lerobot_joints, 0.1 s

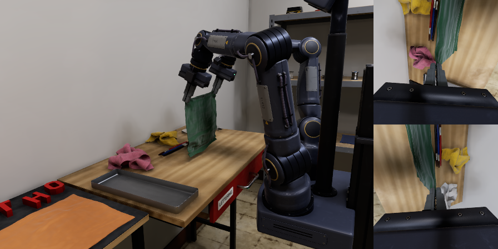R joints -25 8 8 85 -30 77 -58, 459 -131 1065, 41 1 -91, 91 1 41, 2. L joints -36 8 -2 86 -30 77 -55, 453 122 1064, 41 1 -91, -91 -2 -41, 2. Torso joints 358. Base. Camera -106 1013 1219, 52 -82 -24, -85 -53 -3
{"right_j1.pos": -24.7, "right_j2.pos": 8.2, "right_j3.pos": 7.8, "right_j4.pos": 85.3, "right_j5.pos": -30.2, "right_j6.pos": 76.5, "right_j7.pos": -58.3, "right_grip.pos": 2, "left_j1.pos": -35.8, "left_j2.pos": 8.5, "left_j3.pos": -2.4, "left_j4.pos": 86.0, "left_j5.pos": -30.2, "left_j6.pos": 76.6, "left_j7.pos": -55.0, "left_grip.pos": 2, "t1.pos": 357.7, "forward.pos": 0.0, "left.pos": 0.0, "turn_left.pos": 0.0}

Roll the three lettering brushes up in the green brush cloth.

{"right_j1.pos": -26.0, "right_j2.pos": 4.1, "right_j3.pos": 8.8, "right_j4.pos": 89.5, "right_j5.pos": -29.8, "right_j6.pos": 78.7, "right_j7.pos": -56.3, "right_grip.pos": 3, "left_j1.pos": -37.5, "left_j2.pos": 4.9, "left_j3.pos": -1.0, "left_j4.pos": 89.6, "left_j5.pos": -30.0, "left_j6.pos": 79.5, "left_j7.pos": -52.5, "left_grip.pos": 3, "t1.pos": 357.7, "forward.pos": -0.1, "left.pos": 0.2, "turn_left.pos": 0.0}
